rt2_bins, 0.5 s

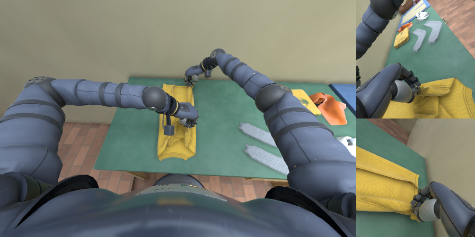R 683 -41 860, 1 4 -100, 30 95 5, 0, tips 16 45 122, 21 57 125, 4 56 124, -12 52 121, -27 53 109. L 369 -26 913, 1 -4 -100, -31 95 -4, 0, tips 16 -44 122, 21 -57 126, 4 -55 125, -13 -51 122, -28 -52 110. Base. Head 3 58. Camera 119 4 1369, 53 3 -85, 5 -100 0

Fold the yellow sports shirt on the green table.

0 128 143 122 128 128 128 255 128 128 128 128 128 128 128 128 128 128 128 128 128 128 128 128 168 116 128 128 128 255 128 128 128 128 128 128 128 128 128 128 128 128 128 128 128 128 128 128 128 128
